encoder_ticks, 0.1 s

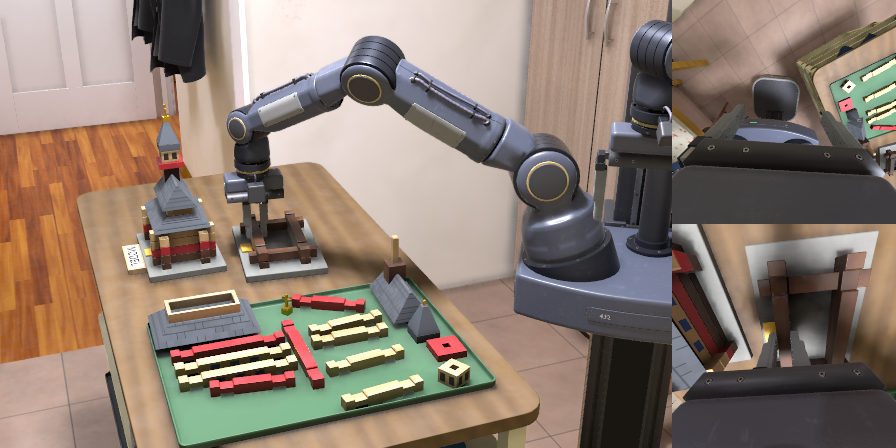R joints 79 40 -34 64 28 63 42, 5 -750 55, 1 0 -100, -45 89 0, 18. L joints -48 30 -1 80 -13 85 50, 373 -58 319, 0 0 -100, 0 -100 0, 110. Torso joints 579. Base. Camera 1584 -169 838, -88 -23 -42, -25 97 -1
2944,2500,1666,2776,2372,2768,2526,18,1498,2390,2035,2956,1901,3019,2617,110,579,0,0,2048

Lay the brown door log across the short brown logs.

2940,2501,1664,2781,2370,2760,2527,33,1498,2390,2035,2955,1901,3020,2617,110,579,0,0,2048
